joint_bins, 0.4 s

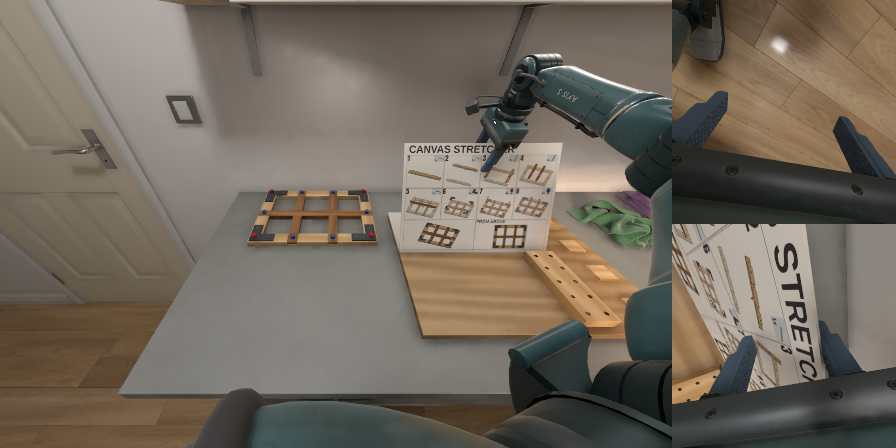R joints 111 63 -104 50 -88 84 -84, 537 -602 1079, 25 -9 -96, 91 -32 27, 60. L joints -15 31 -54 41 -146 8 -154, 21 369 402, 1 -1 -100, -1 100 -1, 110. Torso joints 403. Base. Head -20 39. Camera 110 -30 1341, 73 -27 -63, -34 -94 0

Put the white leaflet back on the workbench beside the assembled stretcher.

147 144 130 158 123 165 141 138 128 128 128 128 128 128 128 255 128 128 128 128 128 128
